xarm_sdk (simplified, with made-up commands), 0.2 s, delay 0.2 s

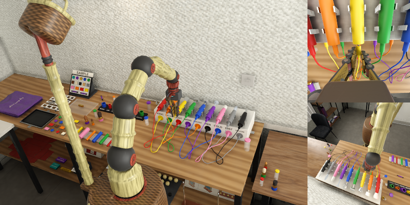R 691 51 139, 0 0 -100, 2 -100 0, 12. Base. Camera -702 -670 1319, 70 44 -57, 46 -88 -11
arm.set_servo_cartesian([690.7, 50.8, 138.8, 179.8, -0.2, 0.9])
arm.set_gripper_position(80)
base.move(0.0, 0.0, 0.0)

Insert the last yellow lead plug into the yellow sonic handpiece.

arm.set_servo_cartesian([702.8, 51.0, 141.9, 179.9, -1.7, 0.9])
arm.set_gripper_position(3)
base.move(0.1, 0.0, 0.0)
